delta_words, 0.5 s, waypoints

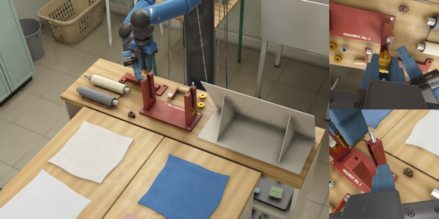R -188 1193 1461, 22 50 -84, -97 0 -26, 0. L -150 1118 1435, 0 100 0, -87 0 49, 19. Base. Camera 1342, -5 69 73, 100 7 0

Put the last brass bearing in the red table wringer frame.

R right 0 open 1 L left 3 down 18 cw 1 tipleft 1 close 6 B500500500
